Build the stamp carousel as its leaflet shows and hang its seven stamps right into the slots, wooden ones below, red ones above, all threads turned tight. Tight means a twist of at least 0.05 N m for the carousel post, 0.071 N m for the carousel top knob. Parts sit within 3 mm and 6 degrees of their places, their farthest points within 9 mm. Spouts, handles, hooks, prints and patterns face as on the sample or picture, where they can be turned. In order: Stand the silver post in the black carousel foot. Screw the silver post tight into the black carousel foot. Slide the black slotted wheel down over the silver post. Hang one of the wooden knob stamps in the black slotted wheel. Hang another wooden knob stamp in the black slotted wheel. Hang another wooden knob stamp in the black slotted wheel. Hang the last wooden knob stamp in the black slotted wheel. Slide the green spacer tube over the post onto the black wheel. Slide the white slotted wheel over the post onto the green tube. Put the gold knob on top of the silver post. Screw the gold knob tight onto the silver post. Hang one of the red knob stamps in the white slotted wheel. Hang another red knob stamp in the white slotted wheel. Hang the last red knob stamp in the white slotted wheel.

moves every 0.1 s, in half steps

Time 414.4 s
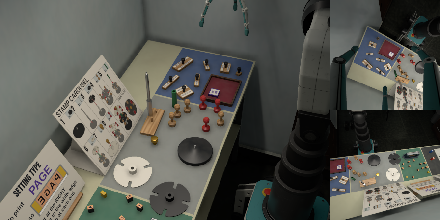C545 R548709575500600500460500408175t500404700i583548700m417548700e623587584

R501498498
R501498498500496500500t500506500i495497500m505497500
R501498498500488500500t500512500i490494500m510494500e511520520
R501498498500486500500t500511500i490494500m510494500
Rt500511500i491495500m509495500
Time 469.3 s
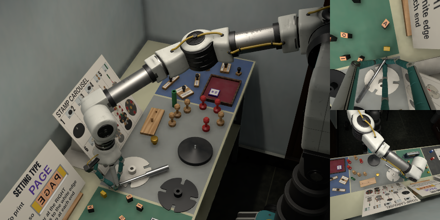C545 R446781451500600500459499591009t500485701i508505700m492504701e518682497

R504472501
R506466499
R506462499
R504464499
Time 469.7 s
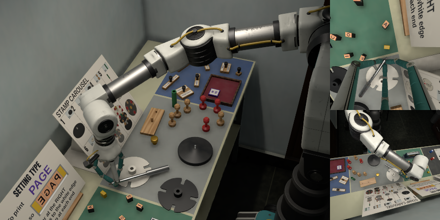C545 R446776451500600500459499591009t500485701i508505700m492504701e518680499

R504470499
R504476499
R504482499
hold
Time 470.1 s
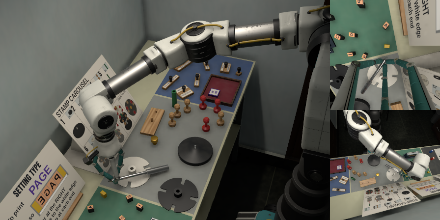C545 R447773451500600500459499591009t500485701i508505700m492504701e518678501

hold
R501496498
hold
hold
hold
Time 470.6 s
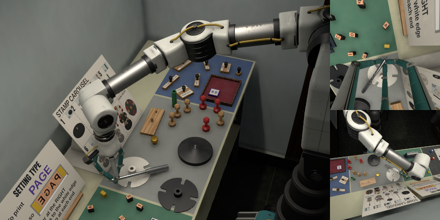C545 R447772451500600500459500591009t500485701i508505700m492504701e518677501

Rt500506499i500500499m499501499
Rm497502499
Rt500506499i499498499m497502499
Rt500507498i499495499m499499499
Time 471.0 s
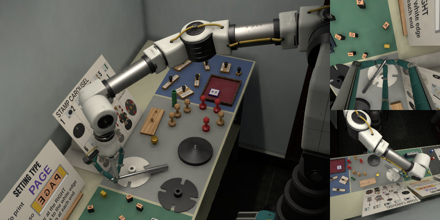C545 R447772451500600500459500591011t500487701i508507700m490507700e518677501

Rt500508498i498492499m501497499
Rt500508497m504494499
hold
hold
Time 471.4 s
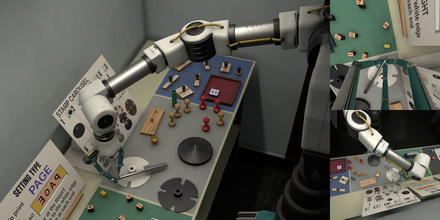C545 R447772451500600500459500591009t500488700i508506700m491506700e518677501

Rt500506499i499497499m502497499
Ri498496498m503496499
Ri497495498m504494499
Rt500504499i499499499m501498499
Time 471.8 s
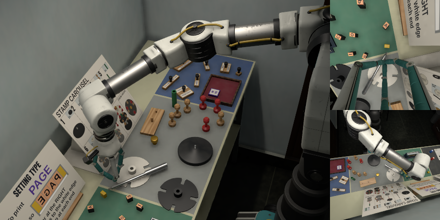C545 R447772451500600500459500591001t500493700i507502699m494502699e518677501

Rt500501500i500501501m499501500
Ri501502501m499502500
hold
hold
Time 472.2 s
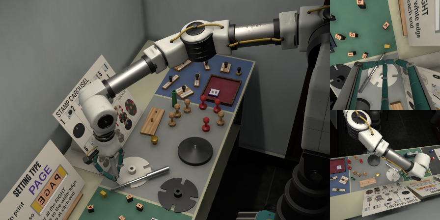C545 R447772451500600500459500591002t500494700i507504699m493504699e518677501

hold
hold
hold
hold
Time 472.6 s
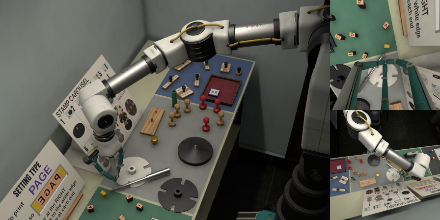C545 R447772451500600500459500591002t500494700i507504699m493504699e518677501

hold
hold
Rt500497499
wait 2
Rt500497499
Rt500497499
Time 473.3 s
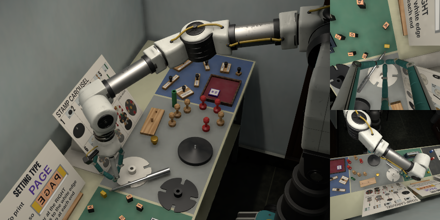C545 R447772451500600500459500591004t500491699i507504699m493504699e518677501

Rt500496500
Rt500494501
Rt500494501
Rt500495500
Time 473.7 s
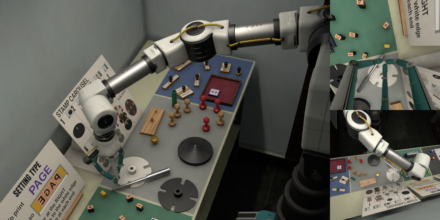C545 R447772451500600500459500591009t500484699i507504699m493504699e518677501

Rt500495500
Rt500494500
Rt500494501
Rt500494501
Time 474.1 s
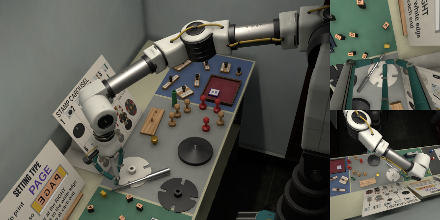C545 R447772451500600500459500591014t500476699i507504699m493504699e518677501

Rt500494500
R501498498498502500500t500495500
R501498498498510500500
R501500498500526500500
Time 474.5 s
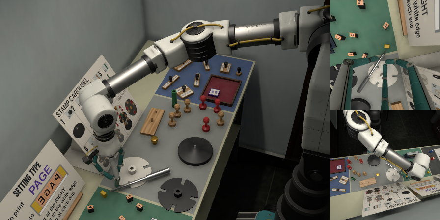C545 R447772451500600500460500592019t500469699i507504699m493504699e518677501

R503500495500552500500
R503502493500578500500
R504504493500604500500
R504504493500624500500
